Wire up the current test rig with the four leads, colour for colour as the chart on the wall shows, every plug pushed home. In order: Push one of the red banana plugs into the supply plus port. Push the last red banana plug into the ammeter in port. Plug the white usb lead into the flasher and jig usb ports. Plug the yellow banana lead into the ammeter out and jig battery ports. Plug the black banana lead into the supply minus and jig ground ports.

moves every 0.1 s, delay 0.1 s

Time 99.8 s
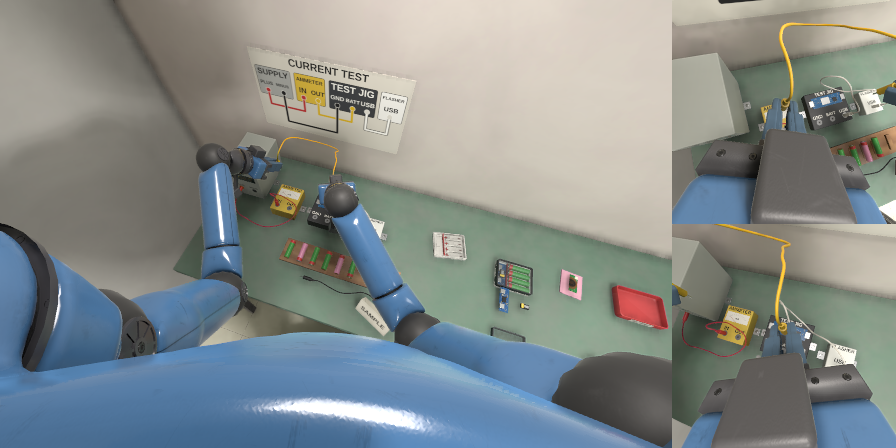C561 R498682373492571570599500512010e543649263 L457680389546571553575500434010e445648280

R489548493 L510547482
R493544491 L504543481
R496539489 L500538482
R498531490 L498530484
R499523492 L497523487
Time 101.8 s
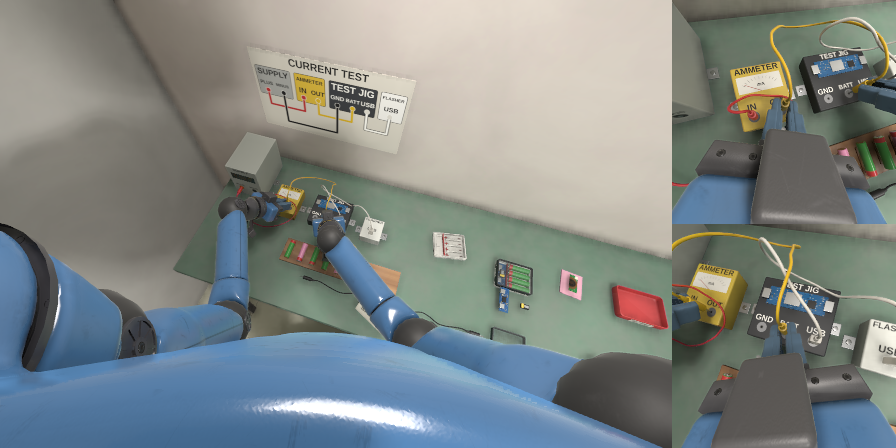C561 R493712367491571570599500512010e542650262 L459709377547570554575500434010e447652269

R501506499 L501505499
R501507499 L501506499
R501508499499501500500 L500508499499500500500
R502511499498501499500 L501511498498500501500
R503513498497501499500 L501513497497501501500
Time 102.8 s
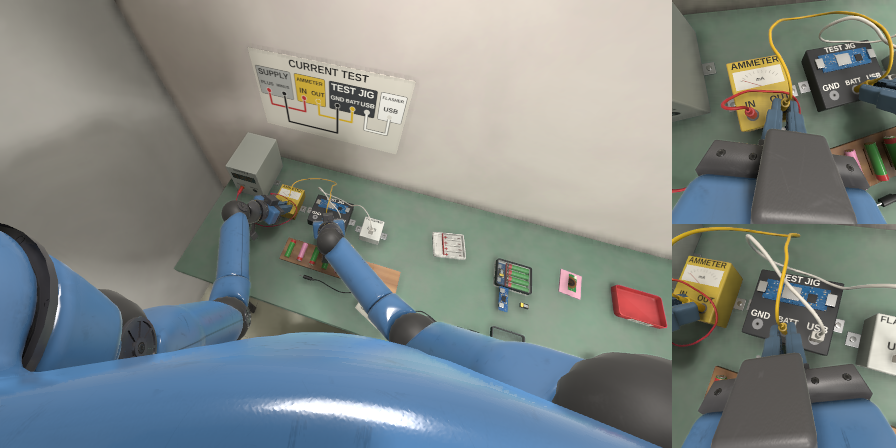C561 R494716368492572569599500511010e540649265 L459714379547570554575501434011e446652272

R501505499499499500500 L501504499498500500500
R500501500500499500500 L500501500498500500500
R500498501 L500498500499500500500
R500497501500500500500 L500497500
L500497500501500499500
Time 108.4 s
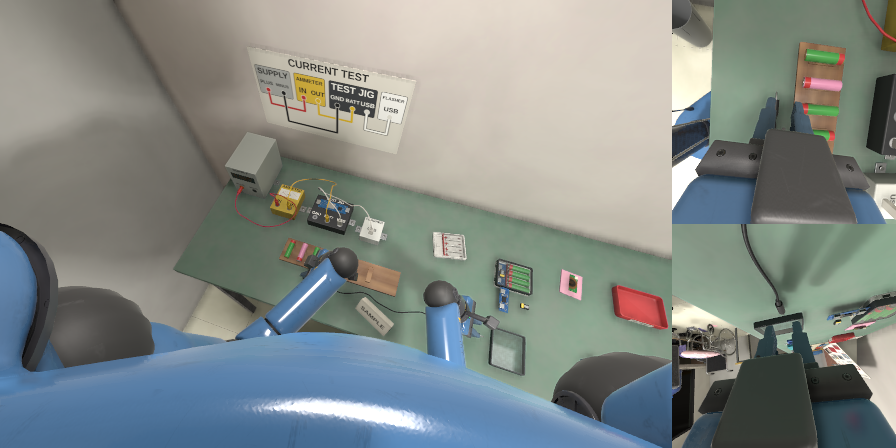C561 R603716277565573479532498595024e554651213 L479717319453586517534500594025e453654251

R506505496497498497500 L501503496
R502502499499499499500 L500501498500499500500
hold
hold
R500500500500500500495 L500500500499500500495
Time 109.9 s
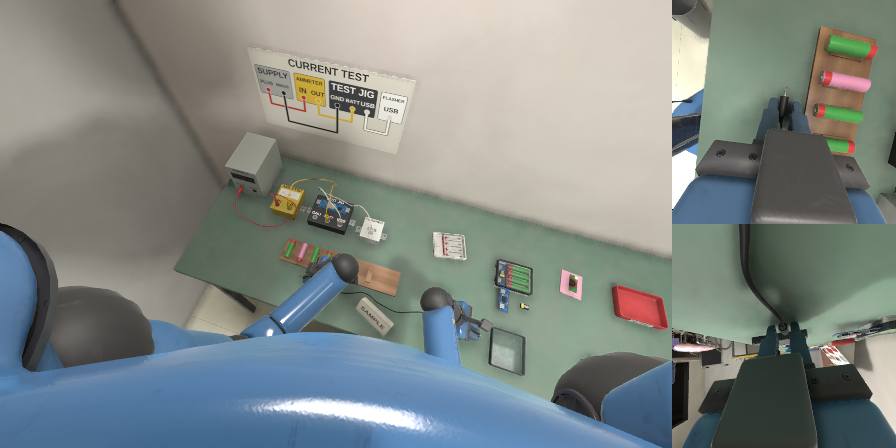C561 R605726277567571478531500595019e555652218 L479726318452587515530500595020e454654253

hold
R500501500500500500480 L500500500500500500480
hold
hold
hold
hold
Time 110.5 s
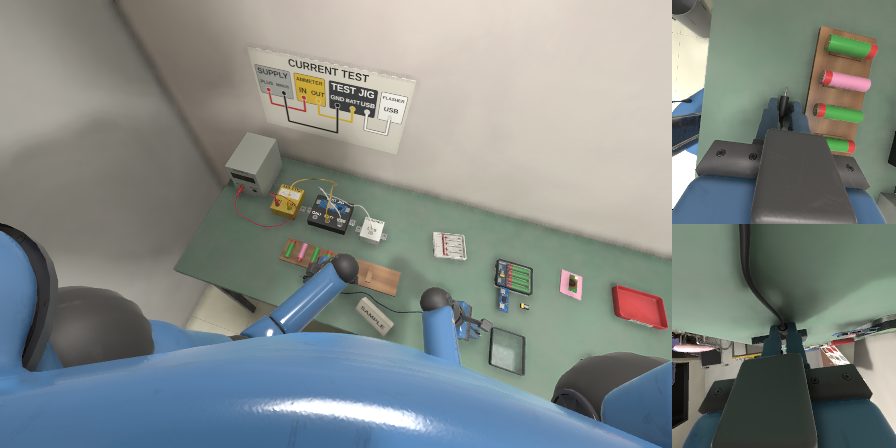C561 R605726277567571478531500595010e555652218 L479726317452587515530500595012e454654253

hold
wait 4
R500498500 L500497500
R499493500500500501500 L499492500
R495484504502501502500 L495483503500502500500
R490476508505502503500 L490474507500503500500
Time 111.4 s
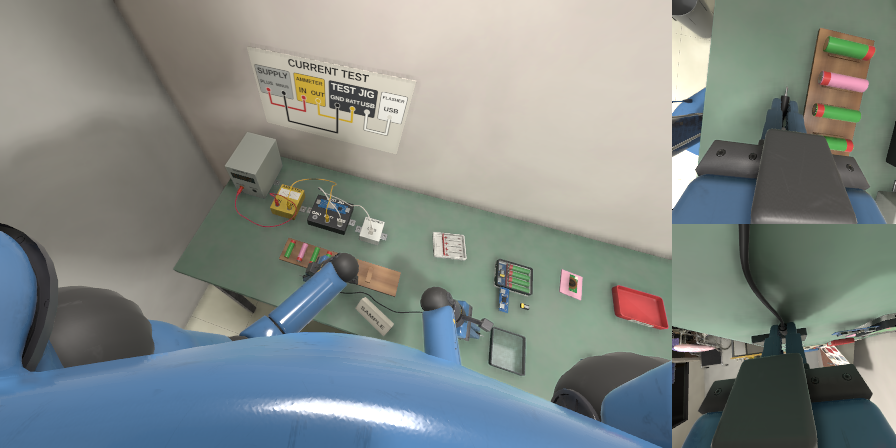C561 R604723277566572479531500595010e555651216 L478724318452587515531500595011e453654251

R483471513508504505500 L483467511499505500500
R477468518510505507500 L478462515499507500500
R473468523512506509500 L474461519500508500500
R471470526514507510500 L471463521500509500500
R469473529514507511500 L470467522500509500500
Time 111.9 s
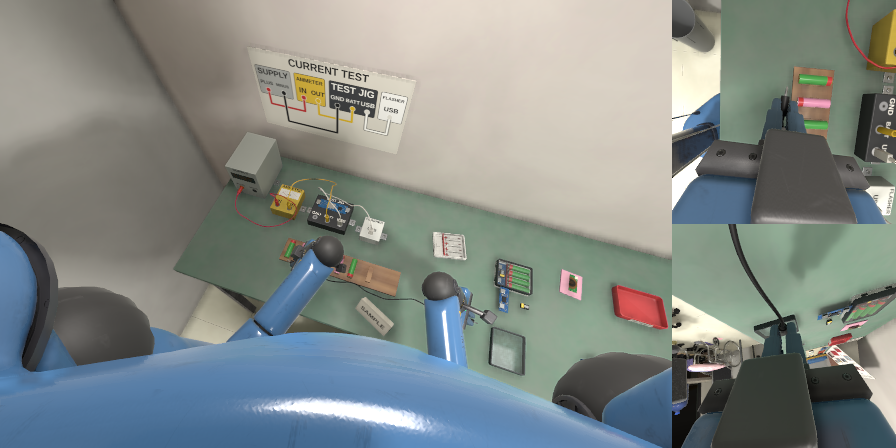C561 R593707287555583488540487591010e557651215 L467704326456587520542501591011e449654247

R467476530514507511500 L470470524500509500500
R466479531514508510500 L470473525500510500500
R464482532514508510500 L471477524500510501500
R461485533513508511500 L472481524500510501500
R459487534513508511500 L473484525500510501500
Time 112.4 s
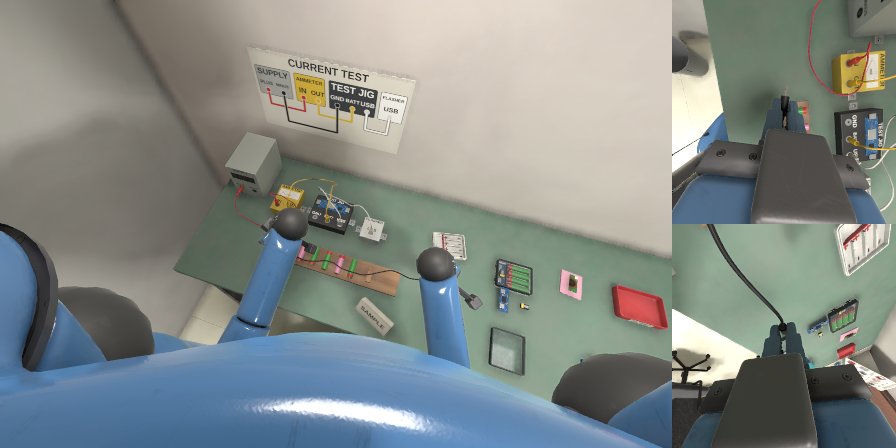C561 R575695302539592503555474580010e559653221 L452690337460588527557501582011e450654247

R458488535513508511500 L474486525500510500500
R457489535512508511500 L475488525500510500500
R455490535512508511500 L476490524500510500500
R454491536512508511500 L476492524501510501500
R455491535512508511500 L477493524501510501500
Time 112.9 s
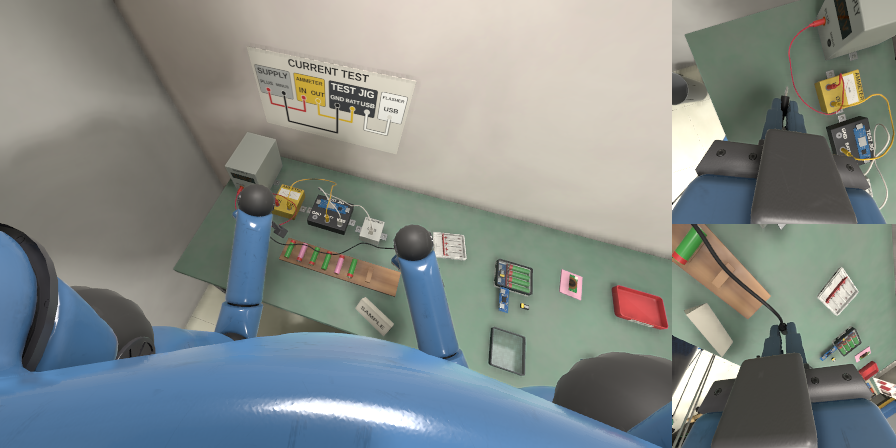C561 R549688322519595523573471562010e558654237 L436682352467588534573501568011e451654256

R455492534511508511500 L478494522500510500500
R454493535511509511500 L478495522500510500500
R454493535511509510500 L479496522501510500500
R454494534511508510500 L480497522501510500500
R454496534511508511500 L480499522500510500500
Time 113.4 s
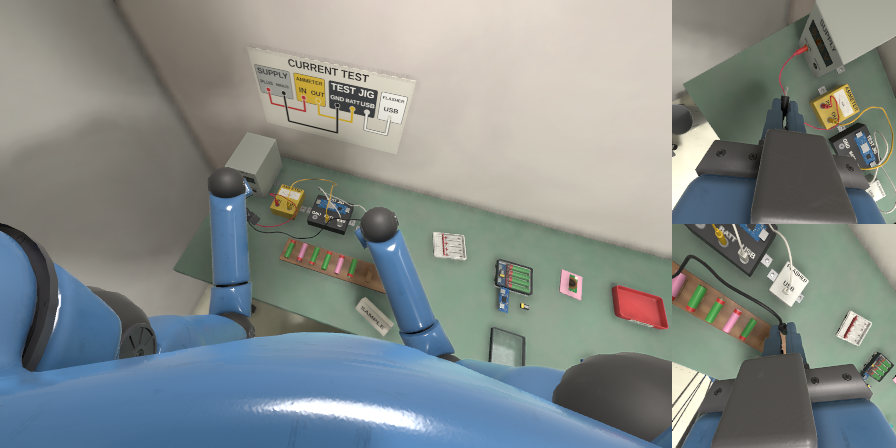C561 R523684341506591540587476543010e552653250 L423680365474588541585501553011e448653266

R454498534511508511500 L481500522500510500500
R454499533511508510500 L483501522501510500500
R454502532511508510500 L484503521501510500500
R455506532511508511500 L486506520501511500500
R457512530510508511500 L488509519501511500500
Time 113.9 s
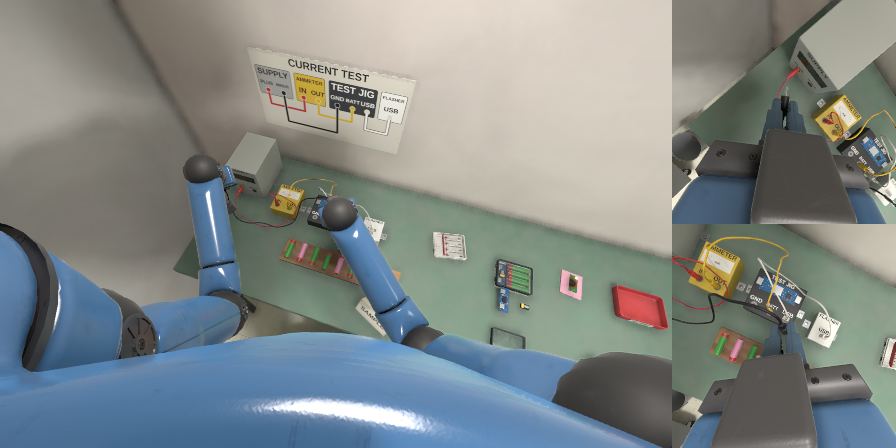C561 R500683357497583556595486526010e544651259 L414681376482587545593500537011e444650275

R462519526510507510500 L489513518501511500500
R473528520508506508500 L492519514501510500500
R484535513506504506500 L496522510501509500500
R495536506504502503500 L500524505501507500500
R503533501502501501500 L502525499500505500500
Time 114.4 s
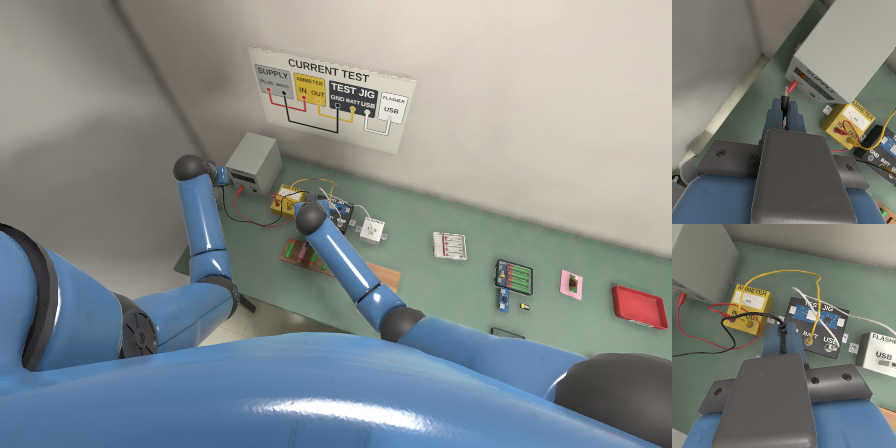C561 R482698370492572569599500512010e536646267 L409691385492587549599500516011e440648281

R505525499 L505525494500503500500
R503517499 L506523492
R501511499 L506520492
R501507500 L505517492
R500504500 L504513494
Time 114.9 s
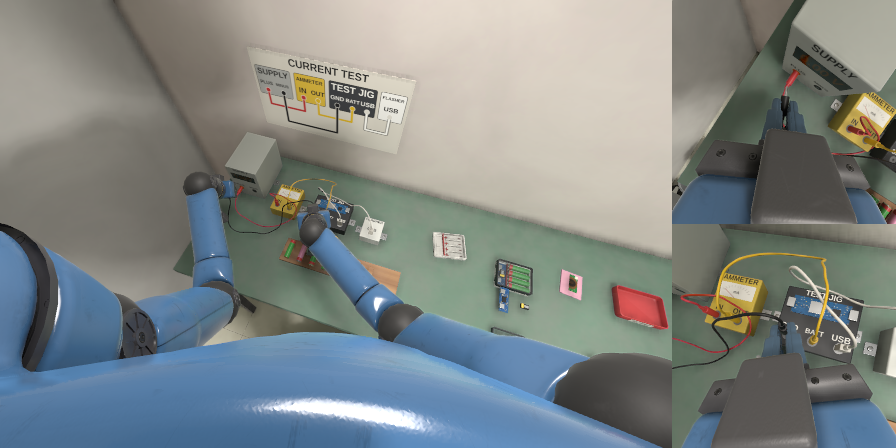C561 R483708370492571570599500512010e535646268 L411704382494587550599500512011e441649277

R500502500 L502508497
L501503498
hold
R500500500
hold
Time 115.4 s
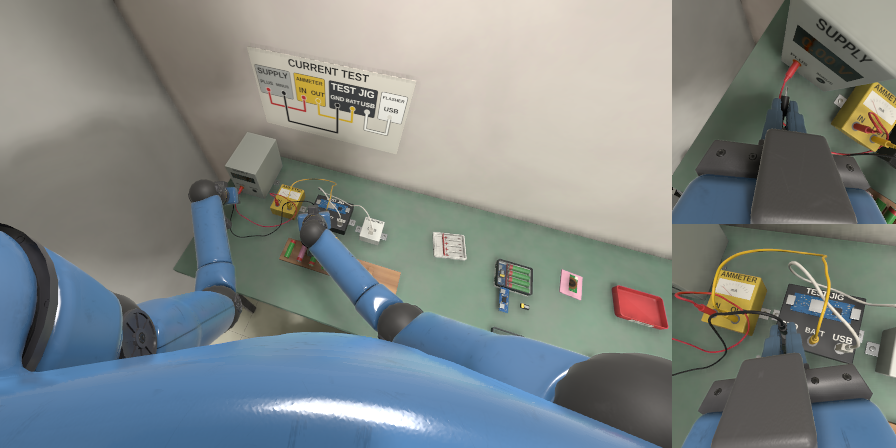C561 R483710370492571570599500512010e535646268 L412707381494587550599500512011e441650276

hold
L502500500500502500500
L504501500500505500500
L506502500500509500500
L509503500500513500500
L511504500500516500500
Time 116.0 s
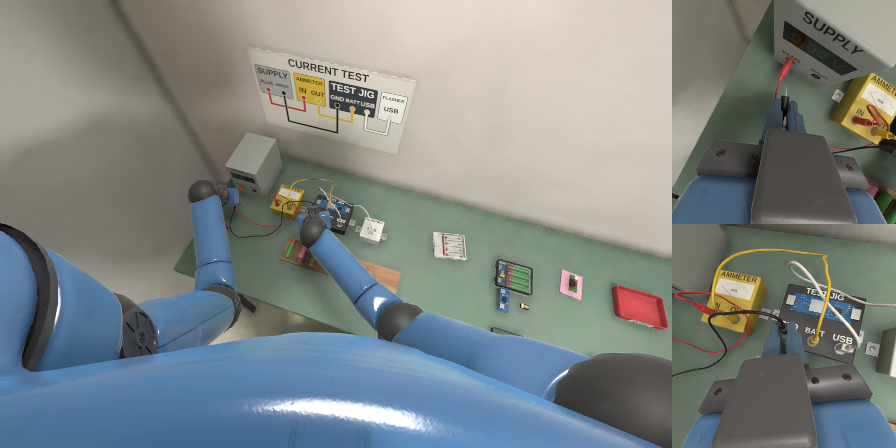C561 R483710370492571570599500512010e535646268 L414708381499587550600500501011e441649276

L512505500500517500500
L512507502500516500500
L511509504500513500500
L509512506500509500500
L507514508500505500500
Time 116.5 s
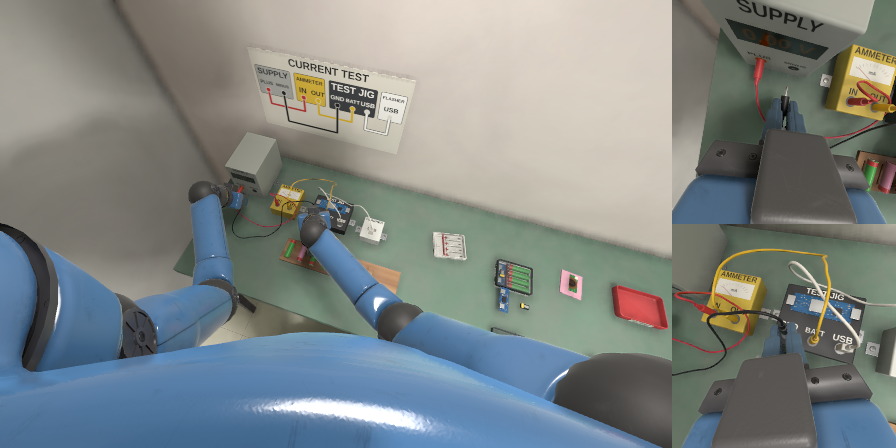C561 R483710370492571570599500512010e535646268 L420712382513587548596500473011e440648279

L505511510
L503508509
L502504506
L501501503
hold
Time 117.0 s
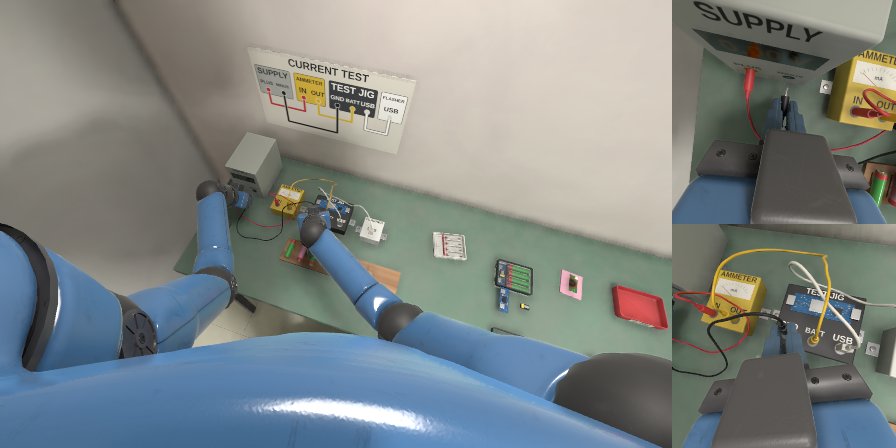C561 R483710370492571570599500512010e535646268 L422717387514587548596500471011e438646285

hold
hold
R500502500 L501500502
R500504500500500501500 L502500504500501500500
R500505500 L502500505
R500505500 L502500505
